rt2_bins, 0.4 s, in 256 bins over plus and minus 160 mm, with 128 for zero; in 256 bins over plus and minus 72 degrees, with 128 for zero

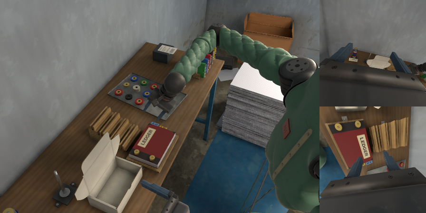R 640 -270 213, 47 -3 -88, 83 -32 45, 60. L 631 322 506, 88 -48 -7, -47 -88 12, 110. Base. Camera 543 626 1116, 5 -72 -69, -100 -6 -1

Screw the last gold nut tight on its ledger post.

0 127 129 129 128 128 128 116 127 128 129 128 128 128 0 128 128 128
